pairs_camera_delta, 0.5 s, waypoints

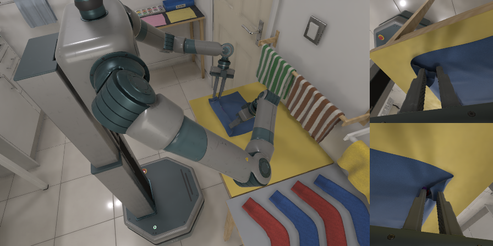R 252 8 1054, -34 39 85, -82 32 -47, 22. L 187 -157 1196, -14 90 42, 99 10 11, 22. Base. Camera 1641, -9 -63 -77

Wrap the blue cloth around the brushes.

R: position x=+18 y=-8 z=-20 rotation rx=+0.0 ry=+0.1 rz=+0.0 grip=+8 | L: position x=+12 y=-26 z=-6 rotation rx=+0.1 ry=+0.0 rz=+0.0 grip=+8 | base forward=+0 left=+0 turn_left=+0.0
